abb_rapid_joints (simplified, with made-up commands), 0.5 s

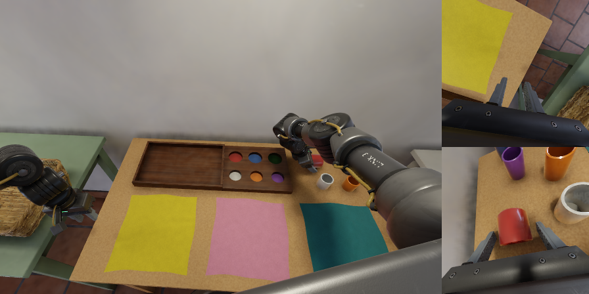R joints 66 20 -123 32 -66 -17 41, 565 -527 808, -3 -65 -76, -97 21 -14, 84. L joints 72 50 -97 101 -71 -15 134, 460 360 891, 0 0 -100, 9 100 0, 35. Torso joints 854. Base. Head -12 50. Camera 126 -16 1546, 63 -13 -77, -21 -98 0
T_ROB_R: MoveAbsJ [66.1,19.7,-123.1,31.8,-66.1,-17.1,41.1], v10, fine, tool0;
T_ROB_R: g_MoveTo 84.0;
T_ROB_L: MoveAbsJ [72.3,50.3,-97.4,100.7,-71.1,-14.9,133.7], v10, fine, tool0;
T_ROB_L: g_MoveTo 34.8;
Set_torso [854.4];
Set_base [0.0,0.0,0.0];
Set_head [-12.0,50.0];

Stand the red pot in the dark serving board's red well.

T_ROB_R: MoveAbsJ [66.3,19.9,-123.1,32.3,-66.4,-17.2,41.3], v10, fine, tool0;
T_ROB_R: g_MoveTo 50.0;
